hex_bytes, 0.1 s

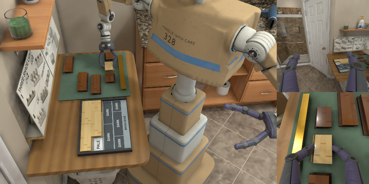R -169 1094 1334, 11 85 -52, -99 6 -11, 47, tips 0 -31 146, 0 32 147. L 294 652 516, -100 7 2, 2 -2 100, 126, tips 0 75 146, 0 -74 147. Base. Camera 1119, 1 71 71, 100 -1 0

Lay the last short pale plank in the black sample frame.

800800800800800800C668008577E68007A57D5800800800800800800000800800800800800800800800800
